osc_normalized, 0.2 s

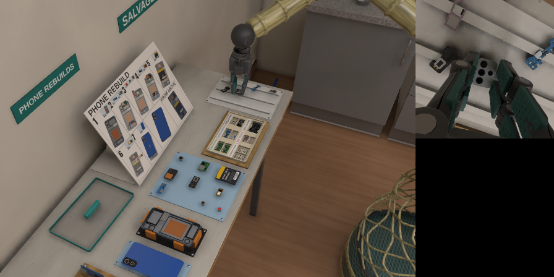R 860 -198 885, 1 0 -100, -100 7 -1, 26. Base. Camera 720 1119 1904, 14 -70 -70, -98 -20 0

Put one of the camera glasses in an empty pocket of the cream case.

[-0.031, 0.165, 0.096, 0.002, -0.001, 0.097, 0.61, 0.000, 0.000, 0.000]
